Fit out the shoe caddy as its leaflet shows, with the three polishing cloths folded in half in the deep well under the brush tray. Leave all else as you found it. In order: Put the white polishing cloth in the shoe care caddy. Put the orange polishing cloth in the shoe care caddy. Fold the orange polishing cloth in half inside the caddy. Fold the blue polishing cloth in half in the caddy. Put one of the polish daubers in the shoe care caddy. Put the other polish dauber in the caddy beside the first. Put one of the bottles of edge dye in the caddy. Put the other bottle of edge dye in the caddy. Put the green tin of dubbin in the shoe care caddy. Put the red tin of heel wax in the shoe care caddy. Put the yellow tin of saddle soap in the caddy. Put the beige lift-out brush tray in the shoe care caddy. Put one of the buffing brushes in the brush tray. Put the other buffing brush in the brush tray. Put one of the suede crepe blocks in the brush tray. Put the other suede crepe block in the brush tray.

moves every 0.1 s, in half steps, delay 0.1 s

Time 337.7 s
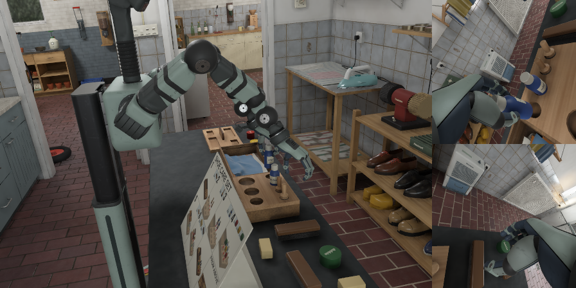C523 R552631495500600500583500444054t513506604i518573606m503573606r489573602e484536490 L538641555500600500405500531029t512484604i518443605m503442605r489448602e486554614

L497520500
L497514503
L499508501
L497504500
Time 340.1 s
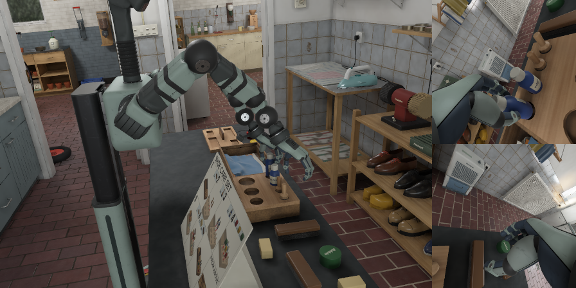C523 R552631495500600500583500444054t513506604i518573606m503573606r489573602e484536490 L539649554500600501405500532029t512484605i518443605m503442605r489448602e488560611

hold
L496498501500500500500
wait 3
L499500501
L499502501
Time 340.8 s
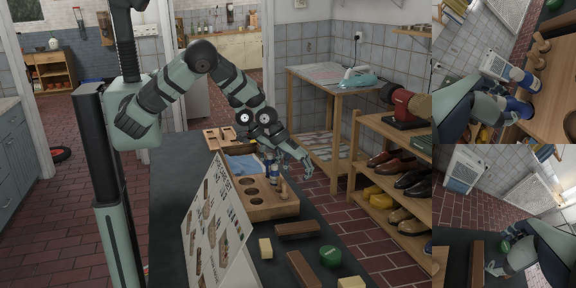C523 R552631495500600500583500444054t513506604i518573606m503573606r489573602e484536490 L539650554501600501405501532029t512484605i518443605m503442605r489448602e488560611

L496506501
L496506501
L497506503
L499506501
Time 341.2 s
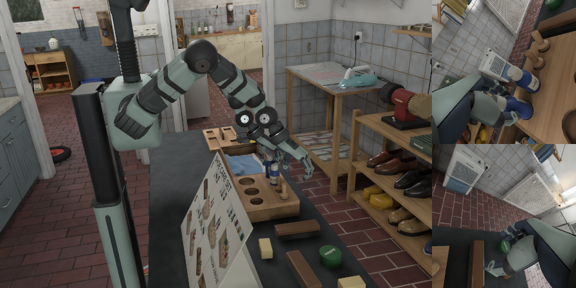C523 R552631495500600500583500444054t513506604i518573606m503573606r489573602e484536490 L539651554501600501405500532029t512484605i518443605m503442605r489448602e488561611

L499506501
L497506503
L497506503
L497506500
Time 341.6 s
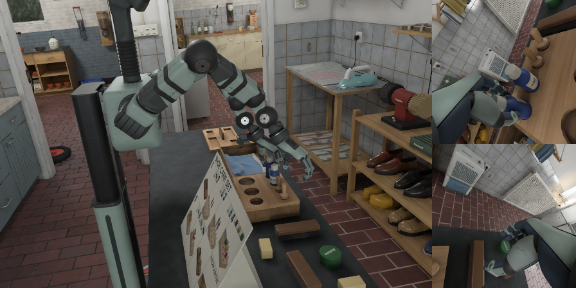C523 R552631495500600500583500444054t513506604i518573606m503573606r489573602e484536490 L539653554501600501405500532029t512484605i518443605m503442605r489448602e488562610

L497502500
hold
L497498503
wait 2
Lt500491499i500505499m500504499
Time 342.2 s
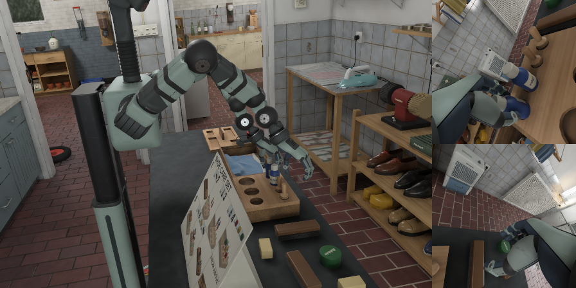C523 R552631495500600500583500444054t513506604i518573606m503573606r489573602e484536490 L539654554501600501405501532029t512484605i518443605m503442605r489448602e489563610

Lt501500500i500501500m500501500
Lt500501500i500499500m500499500r500499500
Lm500499500
Lt500500499i500499500m500498500r500498500
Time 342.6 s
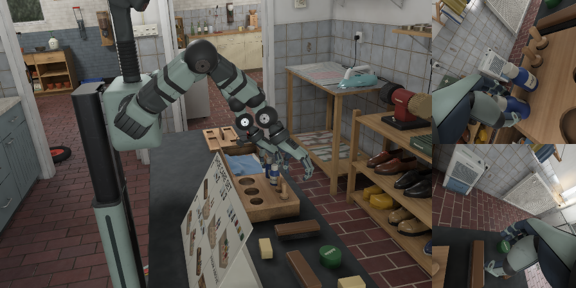C523 R552631495500600500583500444054t513506604i518573606m503573606r489573602e484536490 L539654554501600501405500532032t513486605i518442605m503441606r489448602e489563610

Li500499500r500498500
Lt500504500i500495500m500495500r500494500
Lt500508500i500490500m500492500r500491500
Lt500508500i500488500m500489500r500486500
Lt500505500i500492500
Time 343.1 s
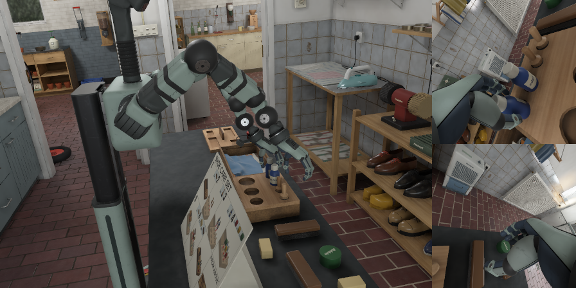C523 R552631495500600500583500444054t513506604i518573606m503573606r489573602e484536490 L539654554501600501405500532043t513491604i518435606m503434606r489440602e489563610

Lt500501500r500490500
hold
hold
hold
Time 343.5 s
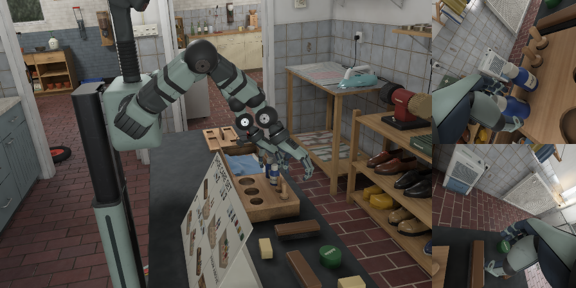C523 R552631495500600500583500444054t513506604i518573606m503573606r489573602e484536490 L539654554501600501405500532052t513493604i518429605m503428606r489428603e489563610

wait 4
L499494501
L499488501
L497480503
L497472503
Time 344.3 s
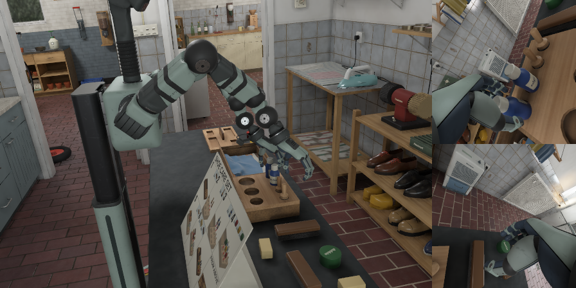C523 R552631495500600500583500444054t513506604i518573606m503573606r489573602e484536490 L539653554501600501405500532052t513493604i518429605m503428606r489428603e488562610

L497464503
L497458503
L497456503
L497456503
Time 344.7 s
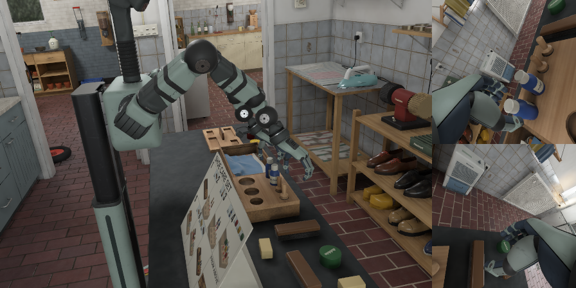C523 R552631495500600500583500444054t513506604i518573606m503573606r489573602e484536490 L539644554501600501405501532052t513493604i518429605m503428606r489428603e487557611

L498462504
L497470503e496490510
L497478503
L497486503
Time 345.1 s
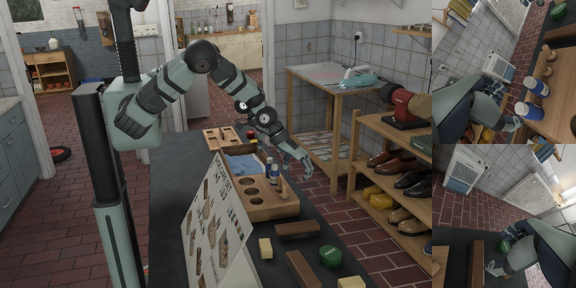C523 R552631495500600500583500444054t513506604i518573606m503573606r489573602e484536490 L539637554501600501405501532052t513493604i518429605m503428606r489428603e485553613

hold
L497496500
hold
hold
L497498511500498500500t500501500i500498500m500499500r500499500
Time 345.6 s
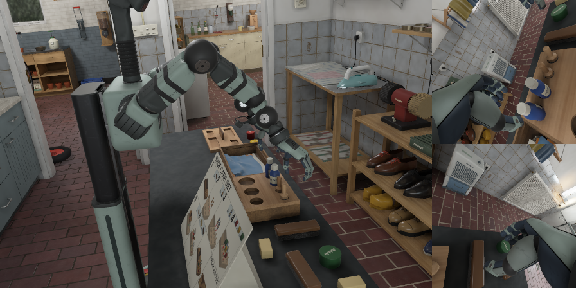C523 R552631495500600500583500444054t513506604i518573606m503573606r489573602e484536490 L539636554501600501405500532052t513493604i518429605m503428606r489428603e485552613

L497498525t500505500i500495500m500496500r500495500
L497496544500496500500t500508500i500492500m500492500r500492500
L497496561499492499500t500509500i500491500m500491500r500491500
L495496576497490500500
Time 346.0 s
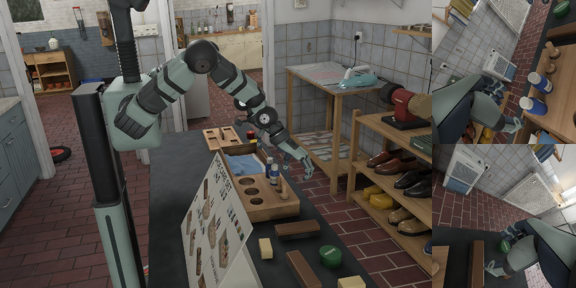C523 R552631495500600500583500444054t513506604i518573606m503573606r489573602e484536490 L538636557501600501405500531057t513495604i518426606m503426606r489426603e484551617

L495496585499488501500
L495496590500488500500
L496498592500488500500e481502567
L495500593500486500500e480506566
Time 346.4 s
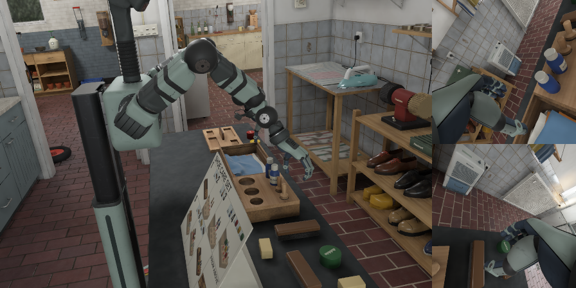C523 R552631495500600500583500444054t513506604i518573606m503573606r489573602e484536490 L538635577501600500403501522072t512503604i518418606m503418606r489418603e481549630

L495502596501486501500e476506564
L495504596500486500500
L493508597500486500500
L495508599500486500500
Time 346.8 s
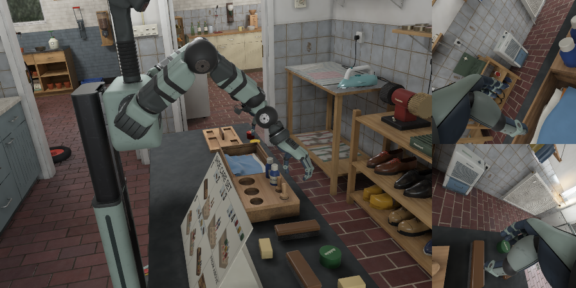C523 R552631495500600500583500444054t513506604i518573606m503573606r489573602e484536490 L537635595500600500401500514072t512503604i518418606m503418606r489418603e475550645

L495508599500486500500
L493508597500486500500
L495508596500486500500
L496508598500486500500e463520549
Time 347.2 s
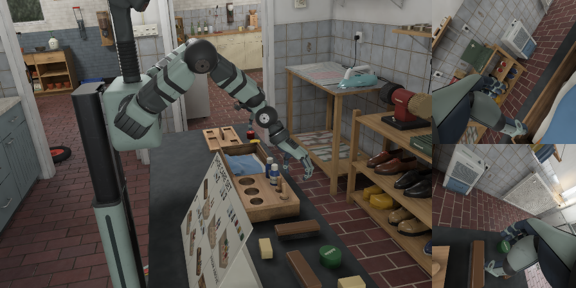C523 R552631495500600500583500444054t513506604i518573606m503573606r489573602e484536490 L535638619500600500400500501072t512503604i518418606m503418606r489418603e466552658

L495508596500486500500e465522544
L493508597501486501500e465522539
L495506596500486500500
L495508599501484499500
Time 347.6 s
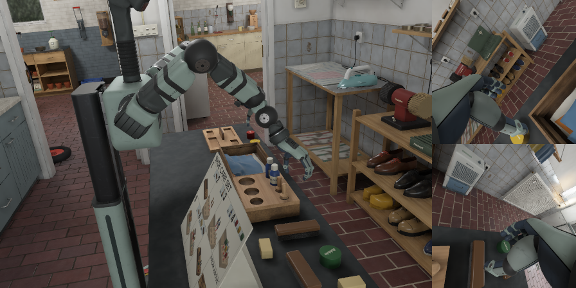C523 R552631495500600500583500444054t513506604i518573606m503573606r489573602e484536490 L534640640500600500400500491072t512503604i518418606m503418606r489418603e457556669

L495508599501486499500
L495508596500486500500
L495508596500486500500
L495508596503486500500
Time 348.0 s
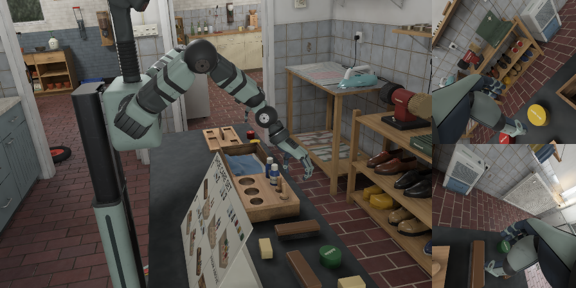C523 R552631495500600500583500444054t513506604i518573606m503573606r489573602e484536490 L533642660500600500402500481072t512503604i518418606m503418606r489418603e450560675

L493508592501486499500
L492514582500488500500
L493520571500490500500
L493528556500490500500
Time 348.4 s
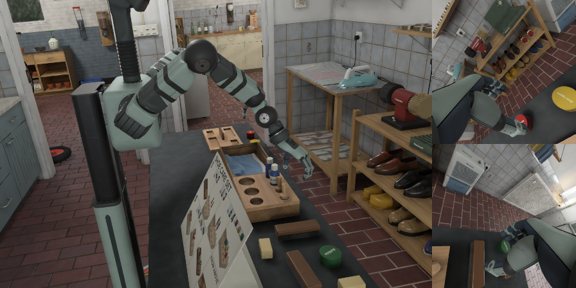C523 R552631495500600500583500444054t513506604i518573606m503573606r489573602e484536490 L532645683500600500405500470072t512503604i518418606m503418606r489418603e446563678

L495534544500492500500
L495534530
L494530520501498499500
L493520513501498499500
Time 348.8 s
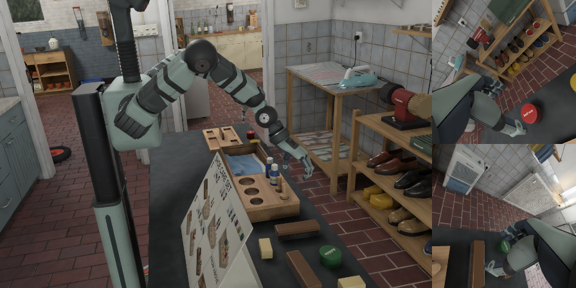C523 R552631495500600500583500444054t513506604i518573606m503573606r489573602e484536490 L531652693500600499406500465072t512503604i518418606m503418606r489418603e447567678

L496512507
L499504501500498500500
hold
hold
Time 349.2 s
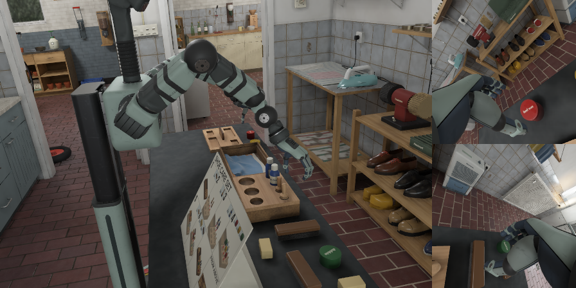C523 R552631495500600500583500444054t513506604i518573606m503573606r489573602e484536490 L530656696500600500407500464072t512503604i518418606m503418606r489418603e448569678

hold
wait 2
L497496494
hold
hold
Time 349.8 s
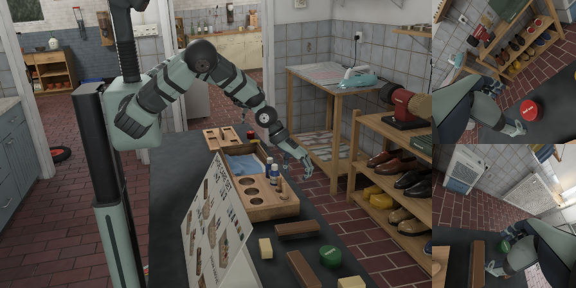C523 R552631495500600500583500444054t513506604i518573606m503573606r489573602e484536490 L530656695500600500407500464072t512503604i518418606m503418606r489418603e448569678

hold
R500502492500502500500t500497500i500503499m500503499r500503500
R503504480500504500500t500493500i500507499m500506499r500507500
R508508465500508500500t500490500i500510500m500509500r500510500
R511512451500510500500t500489500i500510500m500511500r500511500
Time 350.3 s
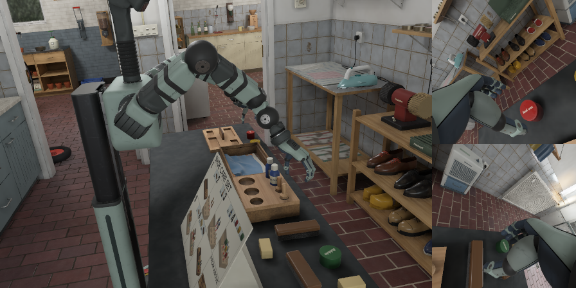C523 R553632493500600500582500442062t513502604i518577605m503577605r489577602e485536490 L530656695500600500407500464072t512503604i518418606m503418606r489418603e448569678

R514514440501512499500t500489499i500510499m500511500r500509500
R517516431501514499500m500508500r500507500
R517518428500516500500r500505500
R517518428500516500500
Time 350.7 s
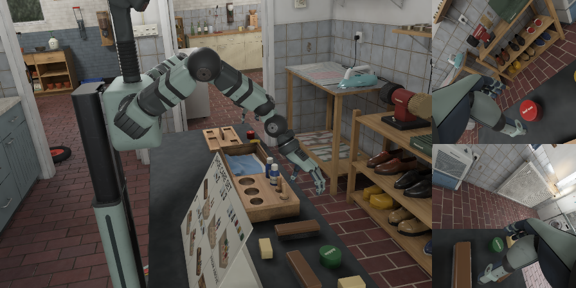C523 R557635479500600500576500435081t512490604i518588604m503589605r489588603e486541486 L530656695500600500407500464072t512503604i518418606m503418606r489418603e448569678

R519518430499516499500
R517520434499514499500
R514524442500512500500
R513526449500512500500
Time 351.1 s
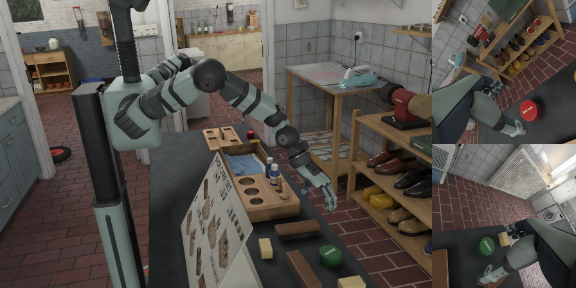C523 R562640465500600500568500426081t512490603i518589604m503589605r489591602e489547482 L530656695500600500407500464072t512503604i518418606m503418606r489418603e448569678

R511530459500510500500
R509534466500508500500
R508536470499506499500
R506536472499506499500
